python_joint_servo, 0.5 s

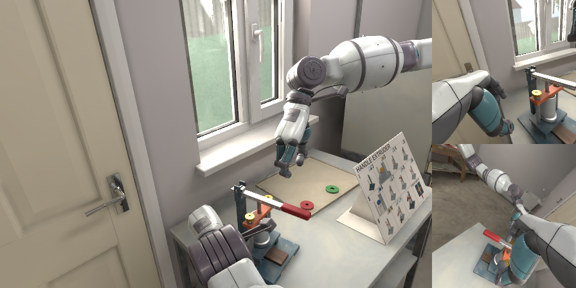R joints 82 71 -66 104 107 -60 -47, 634 -335 270, -1 2 -100, 34 94 2, 32, tips 23 22 138, 24 95 140, 9 54 93. L joints 64 18 -52 84 55 -42 12, 788 -155 163, 0 -48 -88, -79 54 -30, 60, tips 21 -18 153, 30 -98 155, 6 -98 155. Torso joints 490. Base. Camera 575 329 663, 34 -84 -42, -94 -33 -9
right.servo_j([1.423, 1.244, -1.148, 1.821, 1.875, -1.053, -0.814])
right.gripper.move(0.032)
right.move_thumb(0.023, 0.022, 0.138)
right.move_index(0.024, 0.095, 0.140)
right.move_middle(0.009, 0.054, 0.093)
left.servo_j([1.125, 0.309, -0.906, 1.465, 0.966, -0.736, 0.209])
left.gripper.move(0.060)
left.move_thumb(0.021, -0.018, 0.153)
left.move_index(0.030, -0.098, 0.155)
left.move_middle(0.006, -0.098, 0.155)
torso.move(0.490)
base.move(0.000, 0.000, 0.000)

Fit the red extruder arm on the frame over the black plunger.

right.servo_j([1.422, 1.295, -1.145, 1.834, 1.916, -1.064, -0.850])
right.gripper.move(0.044)
right.move_thumb(0.021, 0.014, 0.152)
right.move_index(0.021, 0.103, 0.153)
left.servo_j([1.123, 0.317, -0.903, 1.487, 0.960, -0.747, 0.223])
left.move_thumb(0.021, -0.017, 0.153)
